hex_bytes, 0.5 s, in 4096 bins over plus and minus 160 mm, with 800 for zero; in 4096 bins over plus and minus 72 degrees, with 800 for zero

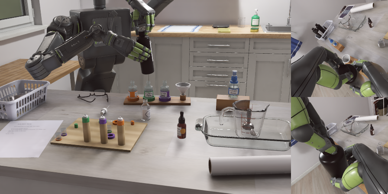R -12 296 1483, 78 49 39, 44 2 -90, 48, tips 15 17 124, 22 79 125, 4 81 125, -13 77 122, -28 76 109. L -13 211 1480, 1 100 -1, -80 2 61, 14, tips 35 -28 123, 24 -63 126, 5 -51 120, -10 -43 56, -22 -42 51. Base. Camera 512, -1 32 95, 100 3 0

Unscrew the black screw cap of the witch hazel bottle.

7FB8007F7800800800A638008008008008008008008008008008008008008008008027FB8028057FE4B8F3E7C17F37FB7F880F7FD7FE8237F5800800800800800800800800800
